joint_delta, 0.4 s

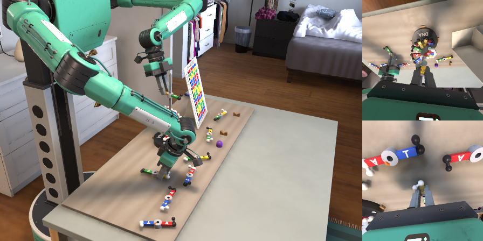R joints 75 26 -116 64 106 -73 -149, 596 -234 29, -37 -2 -93, 5 -100 0, 11. L joints 89 22 -108 120 57 -73 87, 489 4 236, 36 -12 -93, 32 95 0, 11. Torso joints 778. Base. Camera 1040 -1094 770, -35 81 -48, 91 41 3

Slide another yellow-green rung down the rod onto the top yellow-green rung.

R518514507528500487517489 L444490462467427528513489 T499 B500500500
